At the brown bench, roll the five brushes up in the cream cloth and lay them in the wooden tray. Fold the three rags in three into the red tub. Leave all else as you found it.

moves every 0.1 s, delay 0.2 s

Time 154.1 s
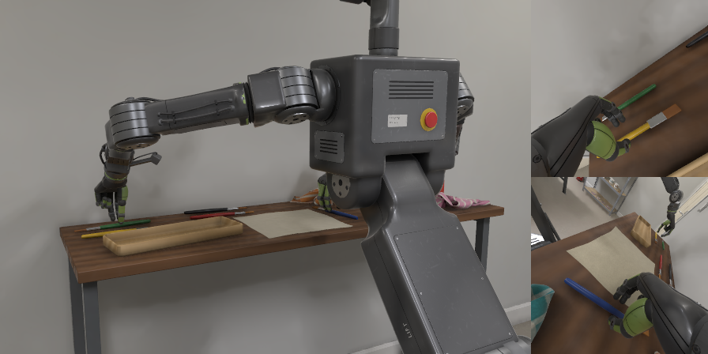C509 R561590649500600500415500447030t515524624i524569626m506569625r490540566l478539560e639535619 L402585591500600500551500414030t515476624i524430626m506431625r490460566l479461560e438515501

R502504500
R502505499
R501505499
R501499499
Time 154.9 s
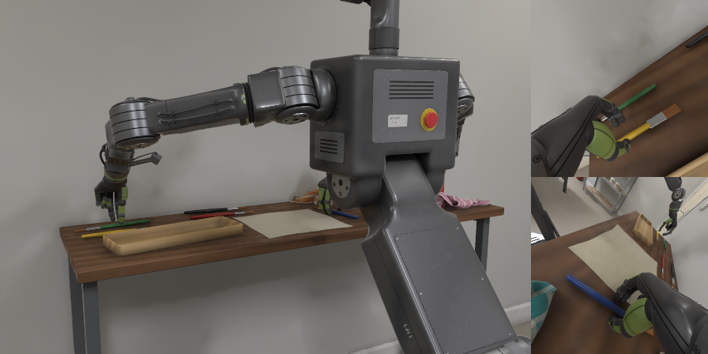C509 R561593648500600500415500447030t515524624i524569626m506569625r490540566l478539560e638536619 L402585591500600500551500414030t515476624i524430626m506431625r490460566l479461560e438515501

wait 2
L501500499
Rt499500500 L501502499
L501504500
L501505500
L501505499
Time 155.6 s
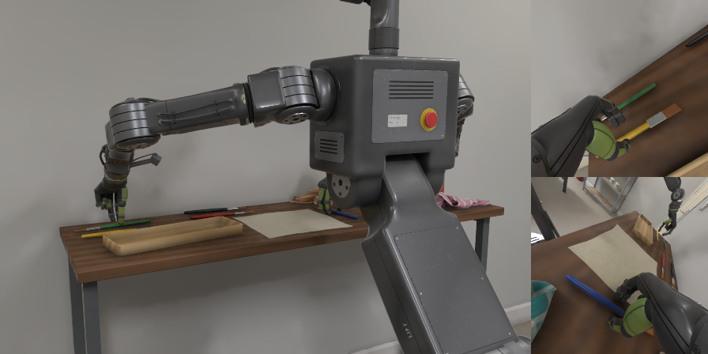C509 R561593648500600500415500447030t515524624i524569626m506569625r490540566l478539560e638536619 L402586591500600500551500414030t515476624i524430626m506431625r490460566l479461560e438515501

L501504499
L501504500
L501504500
L501504499
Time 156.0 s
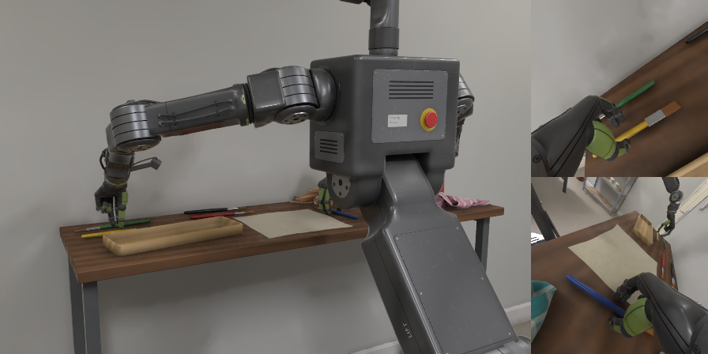C509 R561593648500600500415500447030t515524624i524569626m506569625r490540566l478539560e638536619 L402589591500600500551500414030t515476624i524430626m506431625r490460566l479461560e439516502

Rt501500500 L501504499
L501504499
L502504500
L502504500
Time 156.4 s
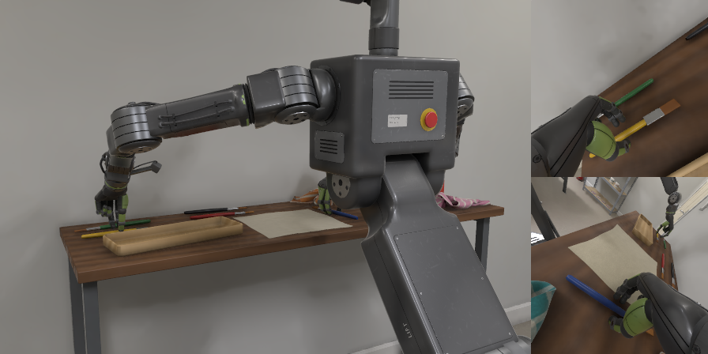C509 R561593648500600500415500447030t515524624i524569626m506569625r490540566l478539560e638536619 L402591591500600500551500414030t515476624i524430626m506431625r490460566l479461560e439517502

L501504500
L501504499
L501504499
L501498499
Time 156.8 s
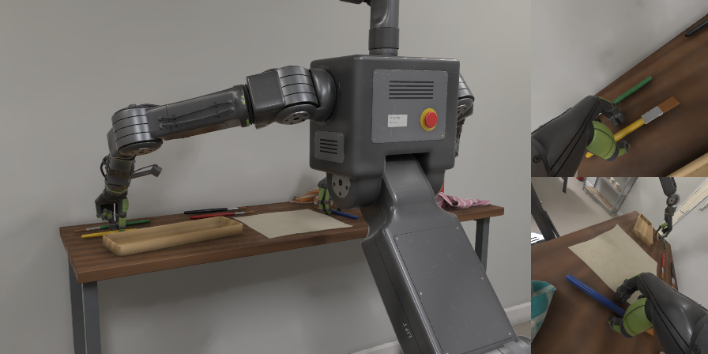C509 R561593648500600500415500447030t515524624i524569626m506569625r490540566l478539560e638536619 L402594591500600500551500414030t515476624i524430625m506431625r490460566l479461560e439518503

Lm500499500
hold
Rt499500500
hold
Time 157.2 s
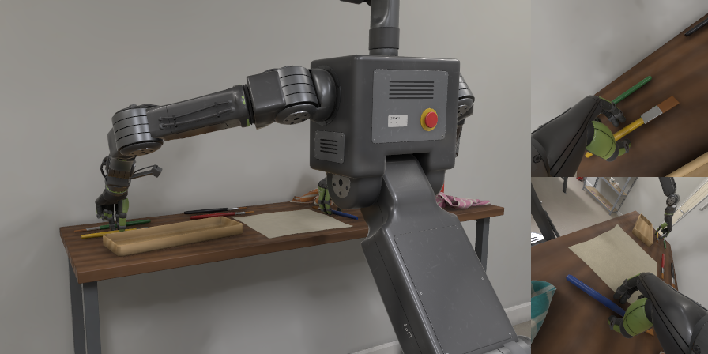C509 R561593648500600500415500447030t516524624i524569626m506569625r490540566l478539560e638536619 L402594591500600500551500414030t515476624i524430625m506431625r490460566l479461560e439518503

hold
Rt500503500i500497500m500497500 Lt500498500i500503500m500502500
Rt500505500i500494500m500495500 Lt500495500i500505500m500505500
Rt500505500i500494500m500495500 Lt500495500i500505500
Rt500505500i500494500m500495500 Lt500495500i500506500m500505500
Rt500505500i500494500m500495500 Lt500496500i500506500m500505500
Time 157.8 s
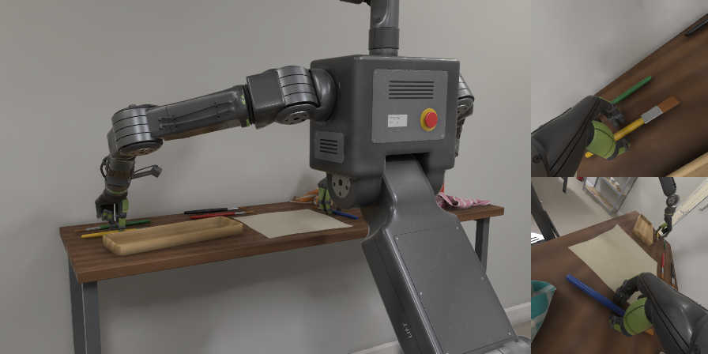C509 R561593648500600500415500447022t515528624i524564626m506565625r490540566l478539560e638536619 L402594591500600500551500414022t515472624i524435626m506434625r490460566l479461560e439518503

Ri500494500m500495500 Lt500496500i500506500m500505500
Rt500505500i500494500m500495500 Lt500496500i500506500m500505500
Rt500505500i500494500m500495500 Lt500496500i500506500m500505500
Rt500501500i500498500m500495500 Lt499500500i500503500m500505500
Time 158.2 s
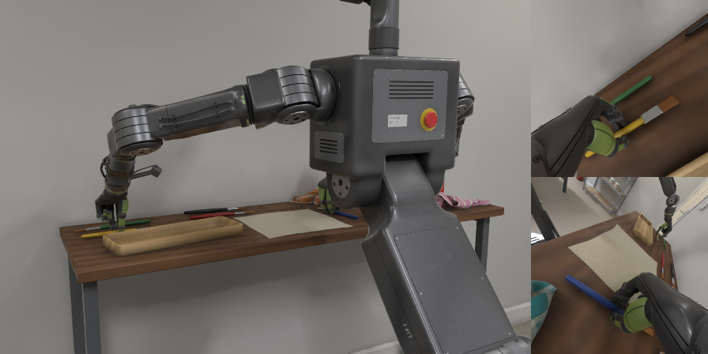C509 R561593648500600500415500447011t515532625i524558626m506559626r490540566l478539560e638536619 L402593591500600500551500414012t515468624i524441626m506440625r490460566l479461560e439518503

Rt500503499i499497499m500499499 Lt500498499i500503499m500501499
Rt501509497i499495498m500498498r500500499l501500499 Lt500492497i499504498m500502498r500500499l500499499
Rt501515495i498493497m500496497r500500497l501500497 Lt501486496i499505498m500503498r500500497l501500497
Rt501516495i498492497m500494497 Lt502485496i498506498m500505498l501500497
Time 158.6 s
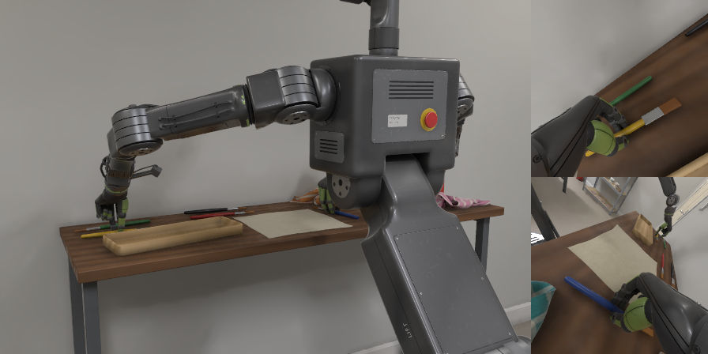C509 R561592648500600500415500447009t515533625i524557626m506557625r490540566l479539559e638536619 L402593591500600500551500414010t515468624i524444626m506442625r490460566l479461560e439518503

Rr500500497l501500497 Lr500500497l501500497
Rt502514496r500500497l501501497 Lt502488496i498507497m500506497r500500497l501500497
L501499500
Rr500500497l500500498 Lr500500497l500500498
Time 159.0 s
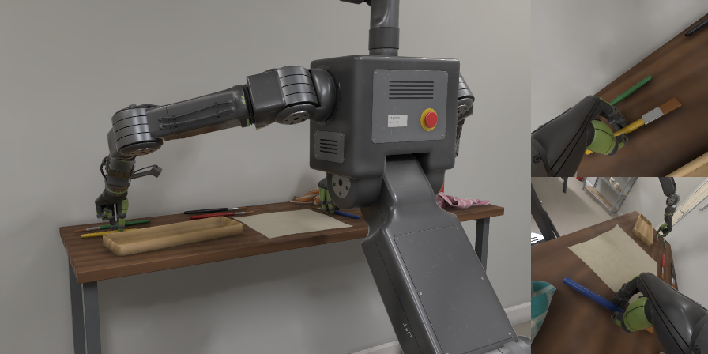C509 R561593648500600500415500447008t515534624i524556626m506557625r490540562l479539556e638536619 L402593591500600500551500414008t515466624i523443626m506442625r490460562l479461556e439518503

Rr500500497l500500498
Li499507498r500499497l500500498
R501498500 L501498499
R501495500r500501498l500501499 L501494499
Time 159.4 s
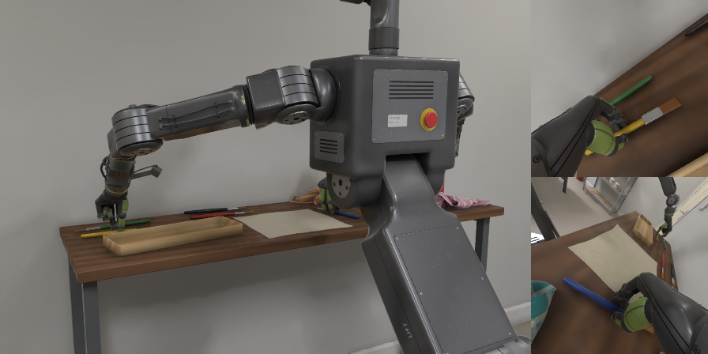C509 R561593648500600500415500447008t515534624i524556626m506557625r490540559l479540553e638536619 L402594591500600500551500414008t515466624i523443625m507442625r490460559l479461554e439518503

R501490499 L501490500r500499498l500499499
R501486499 L501485500
R500484499r499501499l500501499 L502483499
R500482499500502500500 L503481499r499499499l500499499
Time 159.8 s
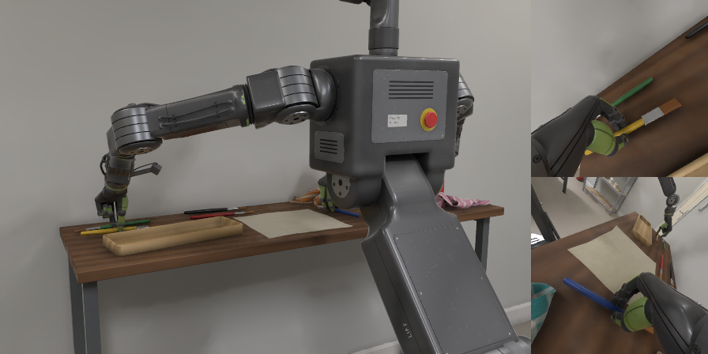C509 R561589648500600500415500447008t515534624i524557626m506557625r490541557l479541552e639535619 L402590591500600500551500414008t515466624i524443626m507442625r490459557l479460552e439517502

R498482498500503500500 L504482500
R496485496500505500500r500502499 L506483501
R493487493500508500500 L508485501
R491489492500511500500 L509487501500501500500
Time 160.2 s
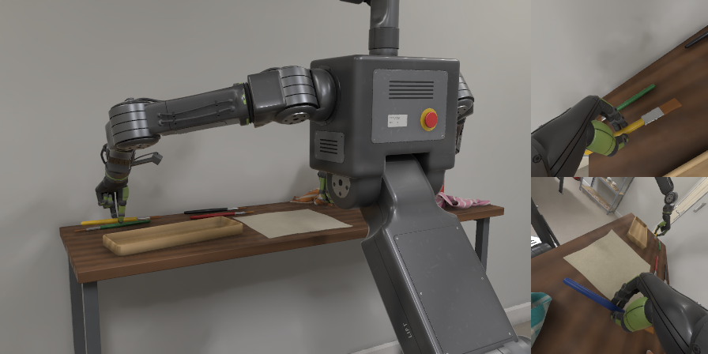C509 R560582648500600500413500451008t515534624i524557626m506557625r490542556l478541551e640533620 L403583591500600500551500414008t515466624i524443626m507442625r490458556l478459551e438515500

R489490491500512500500 L511488501
R489490490500512501500 L512488502
R489490490500513501500 L512488502500501500500
R489492491500513500500 L512489501
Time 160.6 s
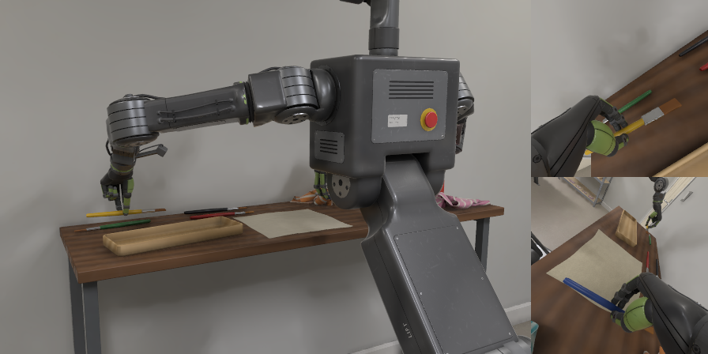C509 R555578644500600500406500467008t515534624i524557626m506557625r490543556l478541551e642532619 L407578592500600500550500414008t515466624i524443626m507442625r490458556l478459551e438513498

R489495491500513500500 L513492501
R490498491500513500500 L514494501500501500500
R491501492500513500500 L515496500
R492502493500513501500 L516498499
